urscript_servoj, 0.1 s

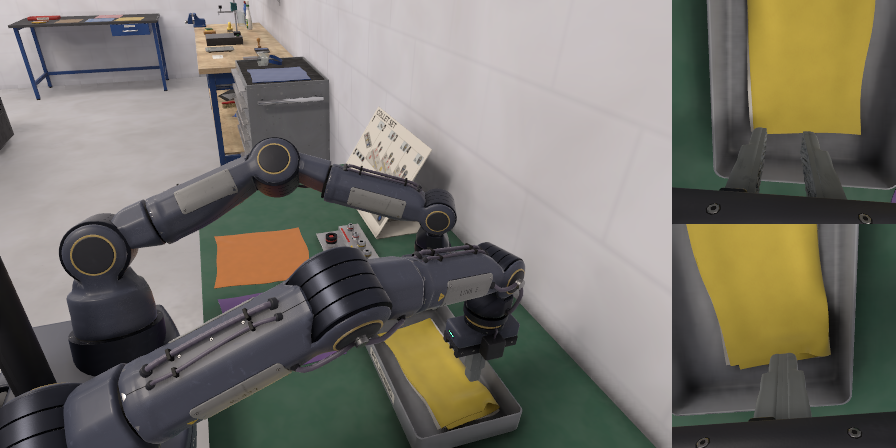R joints -9 70 6 43 -27 73 -69, 658 -94 952, 0 -1 -100, 100 -2 0, 0. L joints -1 72 27 42 -47 78 -66, 660 96 952, 0 0 -100, -100 2 0, 28. Torso joints 593. Base. Camera 261 -570 1596, 25 82 -51, 96 -29 0
servoj([-0.1530, 1.2217, 0.0994, 0.7542, -0.4663, 1.2692, -1.1967]) # right
rq_move(255) # right
servoj([-0.0249, 1.2610, 0.4711, 0.7382, -0.8153, 1.3553, -1.1441]) # left
rq_move(191) # left
set_torso([0.593])
set_base([0.000, 0.000, 0.0000])

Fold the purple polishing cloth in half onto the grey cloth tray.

servoj([-0.1680, 1.1834, 0.0966, 0.8430, -0.4675, 1.2301, -1.1586]) # right
rq_move(162) # right
servoj([0.0046, 1.2016, 0.4654, 0.8618, -0.8195, 1.3056, -1.1055]) # left
rq_move(154) # left
